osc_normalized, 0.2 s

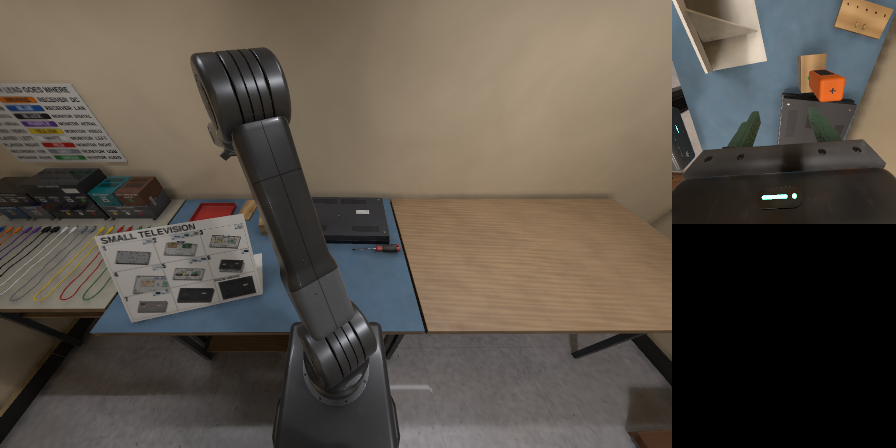R 552 253 278, 0 1 -100, 99 17 0, 70. Base. Head 0 45. Camera -87 2 757, 71 0 -71, 0 -100 0

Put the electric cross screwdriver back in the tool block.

done
